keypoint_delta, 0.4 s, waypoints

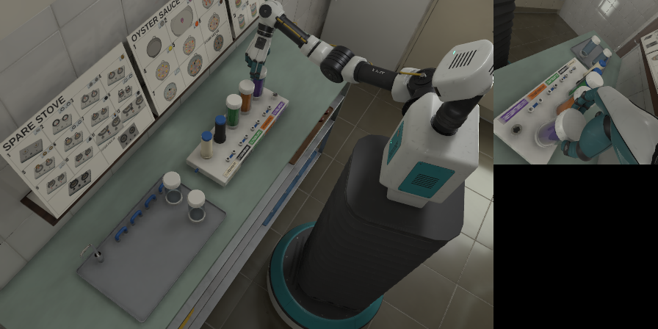R 145 1291 1186, 0 100 0, -39 0 -92, 53, tips 15 13 125, 24 81 126, 6 81 125, -10 40 64, -21 40 57. Base. Camera 1485, 6 86 51, 100 -8 0

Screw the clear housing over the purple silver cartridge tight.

R500500500514500472486500528t502514498i500492499m500492499r500500496l501501497 B501500500
